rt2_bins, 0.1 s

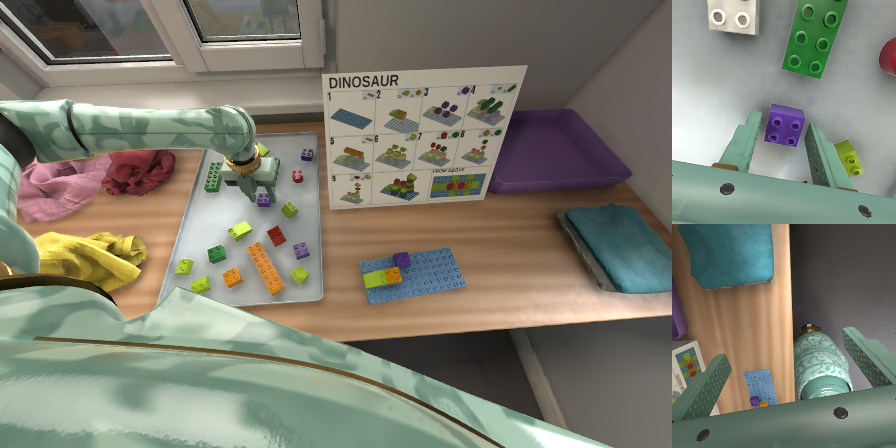R 417 -488 356, 0 0 -100, -85 -53 0, 110. L 445 310 27, 0 -1 -100, 29 -96 1, 44. Base. Camera 175 20 508, 46 15 -87, 31 -95 0

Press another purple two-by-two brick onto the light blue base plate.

0 128 128 128 128 128 128 0 128 128 128 128 128 128 154 128 128 128
